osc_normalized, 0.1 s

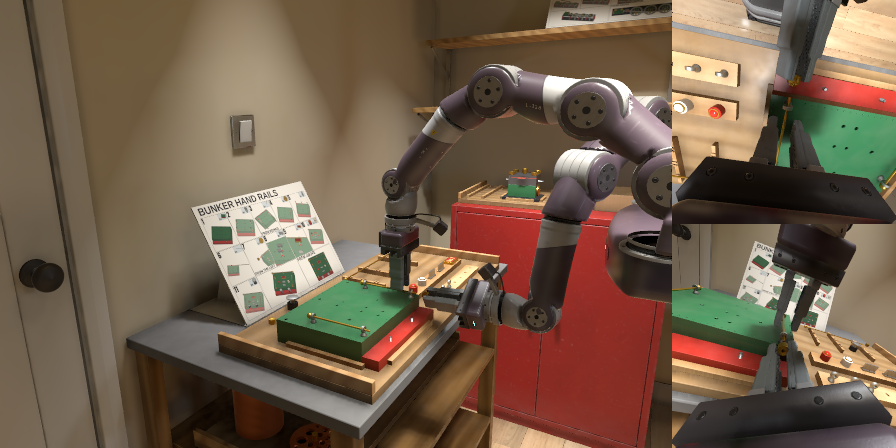R 466 122 78, 100 -3 -6, 1 -88 48, 14. L 541 123 100, 0 1 -100, -1 100 1, 20. Base. Camera 94 1059 494, 53 -81 -24, -84 -54 -3

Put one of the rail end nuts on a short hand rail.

[0.014, 0.001, -0.001, 0.000, 0.000, 0.000, 1.00, 0.000, 0.000, -0.020, 0.000, 0.000, 0.000, 0.56, 0.000, 0.000, 0.000]
